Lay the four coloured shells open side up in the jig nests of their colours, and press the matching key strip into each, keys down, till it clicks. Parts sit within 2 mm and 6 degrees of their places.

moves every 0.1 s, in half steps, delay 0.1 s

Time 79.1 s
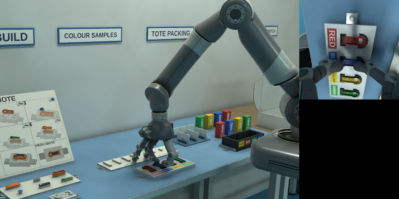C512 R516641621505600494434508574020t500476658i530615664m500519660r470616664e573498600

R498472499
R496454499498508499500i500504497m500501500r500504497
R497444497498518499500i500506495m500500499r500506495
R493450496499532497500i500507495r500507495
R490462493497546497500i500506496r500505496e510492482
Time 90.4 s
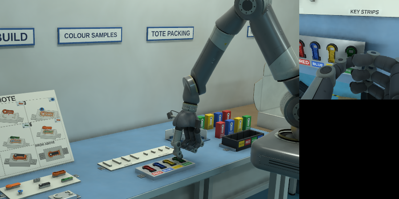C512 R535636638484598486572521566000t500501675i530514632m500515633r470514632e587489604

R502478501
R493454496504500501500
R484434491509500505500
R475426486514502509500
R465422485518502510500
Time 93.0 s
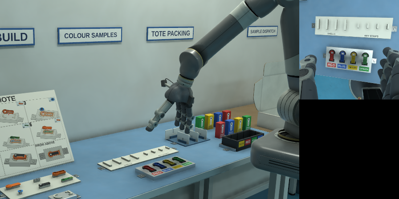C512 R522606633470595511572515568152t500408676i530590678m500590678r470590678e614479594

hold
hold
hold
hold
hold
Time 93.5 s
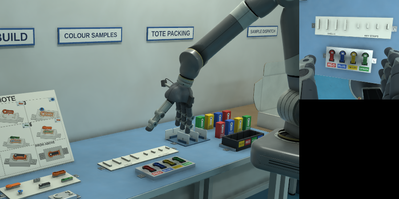C512 R522606633470595511572515568152t500407676i530591678m500591678r470590678e614479594

hold
hold
hold
hold
hold
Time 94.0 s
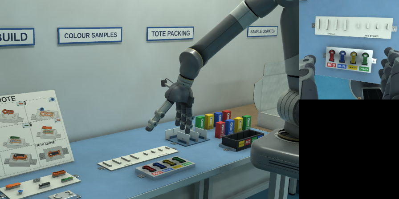C512 R522606633470595511572515568152t500407676i530591678m500591678r470590678e614479594

done
